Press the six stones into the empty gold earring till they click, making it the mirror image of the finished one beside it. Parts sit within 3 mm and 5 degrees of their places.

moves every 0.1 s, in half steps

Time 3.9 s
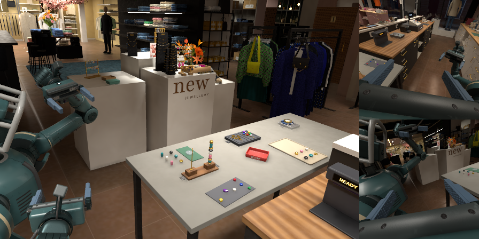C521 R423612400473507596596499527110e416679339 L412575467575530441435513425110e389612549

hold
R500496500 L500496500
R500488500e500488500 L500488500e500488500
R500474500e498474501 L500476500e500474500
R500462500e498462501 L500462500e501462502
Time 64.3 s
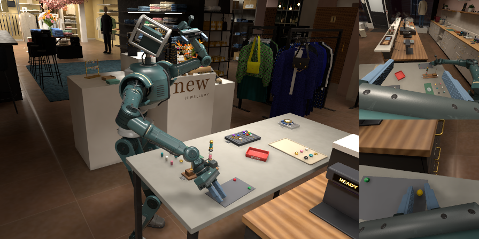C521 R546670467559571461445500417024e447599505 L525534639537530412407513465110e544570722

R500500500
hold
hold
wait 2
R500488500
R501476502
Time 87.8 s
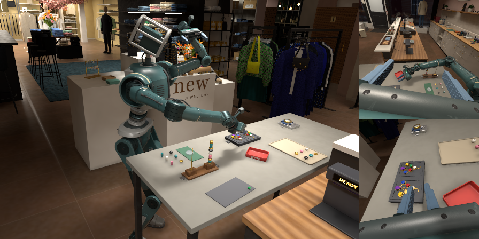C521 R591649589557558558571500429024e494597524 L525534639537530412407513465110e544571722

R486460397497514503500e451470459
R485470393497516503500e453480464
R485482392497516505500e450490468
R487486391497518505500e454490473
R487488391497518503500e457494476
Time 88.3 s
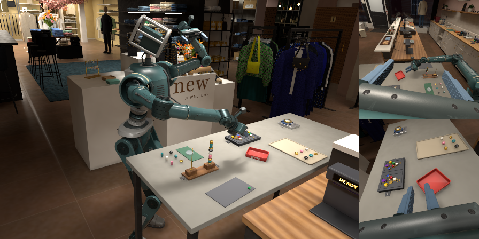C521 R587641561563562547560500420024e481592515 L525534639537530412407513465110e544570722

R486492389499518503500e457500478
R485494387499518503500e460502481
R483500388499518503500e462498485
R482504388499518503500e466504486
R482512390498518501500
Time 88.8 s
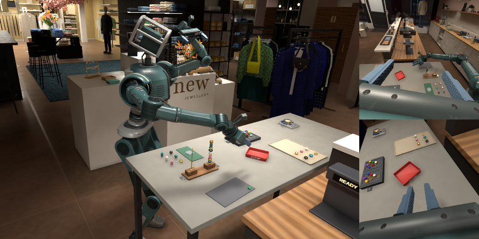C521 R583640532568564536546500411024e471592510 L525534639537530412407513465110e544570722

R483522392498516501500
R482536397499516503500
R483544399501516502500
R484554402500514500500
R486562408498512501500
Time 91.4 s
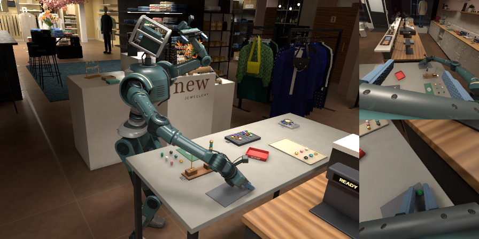C521 R580670490574564521527500404015e478612516 L525534639537530412407513465110e544570722

hold
hold
hold
R498490501500500500497
R499476503
R500460513
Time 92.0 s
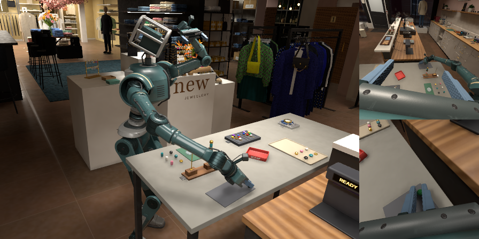C521 R580667491574564521527500404013e477610515 L525534639537530412407513465110e544570722

R502448527
R502438547501500502500e472444477
R503428568e470438478
R502426581
R503428589501498502500
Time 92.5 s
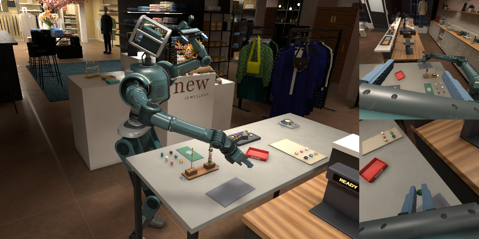C521 R581650506573565520527499404013e469597509 L525534639537530412407513465110e544570722

R505436595
R505448601
R505478608501500502500
R506504613e525458513
R506522613503500503500
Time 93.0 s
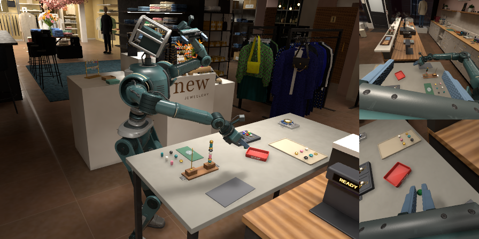C521 R582643533572566520527499404013e470585510 L525534639537530412407513465110e544570722

R504524612e542478520
R504526614e542492520
R504528614e547504523
R504528612
R501528611500498500500
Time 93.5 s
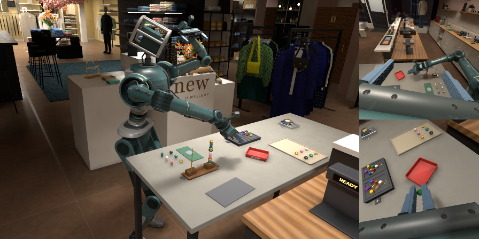C521 R583649560572567520527500404013e482584516 L525534639537530412407513465110e544571722

R501528609
R501530609501500497500e549544531
R503532608e554544539 Le501500502
R503532608501500497500e554546546
R507532601e551544549
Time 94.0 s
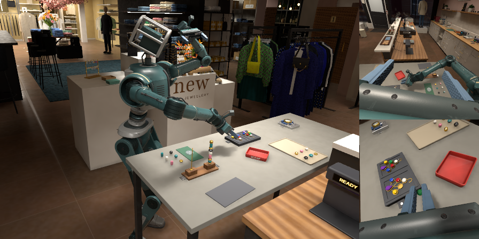C521 R583658592573565521528500404013e495595525 L525534639537530412407513465110e544570722

R508530592e548540552
R509524575e537532545
R506518553501500497500e525524534
R504508526
R500502508
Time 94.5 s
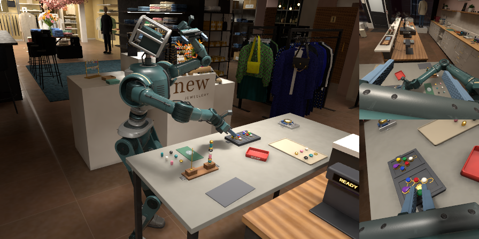C521 R585662606574564521527500404013e504603535 L525534639537530412407513465110e544570722

R500500500
hold
R502502499
R511502503
R519504509
R521506508
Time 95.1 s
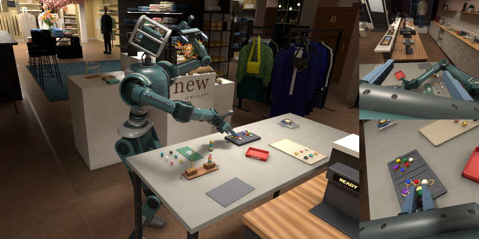C521 R587663606574564521527500404013e505603537 L525534639537530412407513465110e544570722

R518508505498500501493
R511508503498500501493
R504510501500500500493
R500510500
R500508500
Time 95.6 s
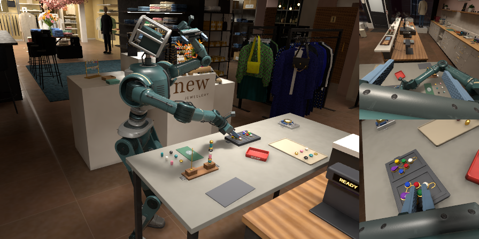C521 R590665607573565521528500404013e506604539 L525534639537530412407513465110e544570722

R500508500
R500512500499500503500
R497510499
hold
hold
R499506498501500502500
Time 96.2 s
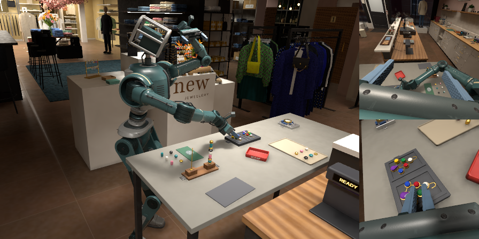C521 R590666608574564521528500404013e506605539 L525534639537530412407513465110e544570722

R499502498500500500510
R500502500500500500505
hold
hold
hold
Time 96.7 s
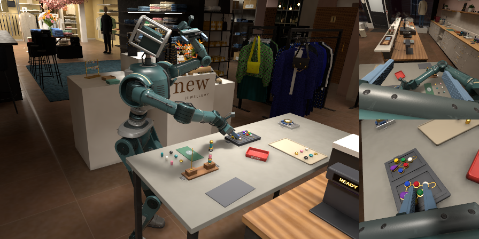C521 R590666608574564521528500404018e506605539 L525534639537530412407513465110e544570722

hold
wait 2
R500488500
R500478500e501478496
R499482498
R497494499500500500482
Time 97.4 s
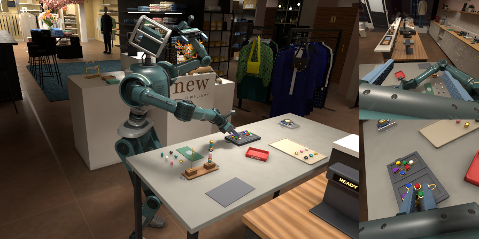C521 R590663607573564521528500404017e507602539 L525534639537530412407513465110e544570722

R497502499
R500502500
R500504500
R500506500
R500506500
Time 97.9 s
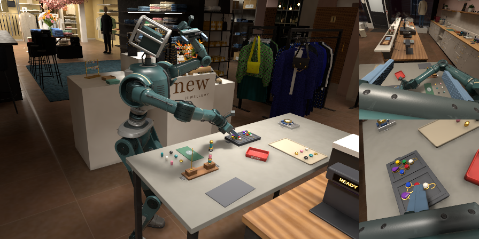C521 R590664607574564521528500404000e506603538 L525534639537530412407513465110e544570722

R500506500
R500508500501500502500
R497512499
R497520497499500504500
R497526497498500507500
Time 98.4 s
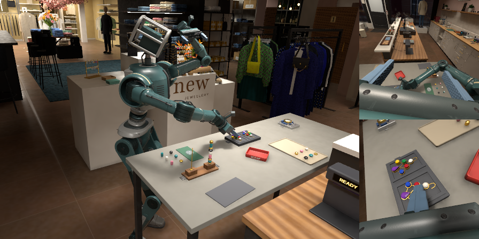C521 R590664607573564521528500404000e506604538 L524534639537530412407513465110e544570722

R496534495
R494540495496502508500
R492546494497502509500
R492548496497500511500
hold
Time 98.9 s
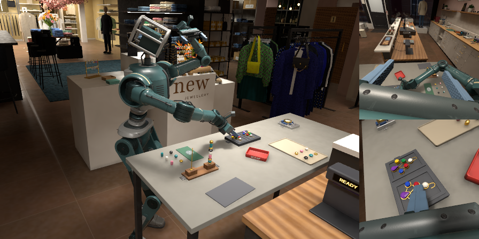C521 R590665607573565521528500404000e506604539 L524534639538530412407513465110e544570722

R494550494
hold
R492550494497502511500
R492550496
hold
R494548495
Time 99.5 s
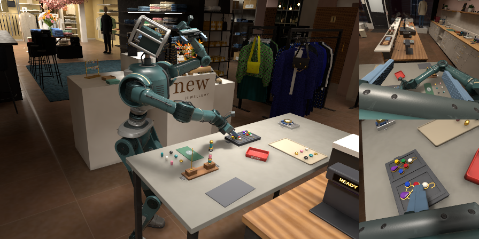C521 R590665607573565521528500404000e506604539 L524534639538530412407513465110e544571722

R494538495499500509500
R497526497499500504500
R497514499499500503500e500498500
R500504500499500503500e503494503
R502502499501500502500e503494503
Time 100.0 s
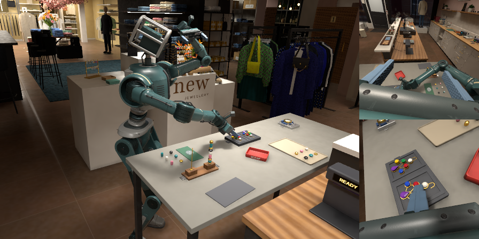C521 R589665607574564521528500404000e506604538 L525534639537530412407513465110e544570722

hold
hold
hold
R500490500
R497476499
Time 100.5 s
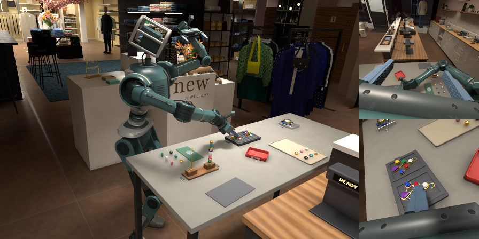C521 R590663607574564521528500404000e506603538 L525534639537530412407513465110e544570722

R489462497
R475458493500500500540
R458454488500500500540
R447454485500500500540e475468466
R450458487500500500540
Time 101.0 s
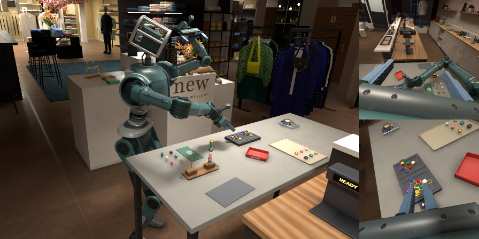C521 R580652604574564521528500404024e502597532 L525534639537530412407513465110e544570722

R461468489500500500540
R479484494500500500540
R494496500500500500533
hold
hold
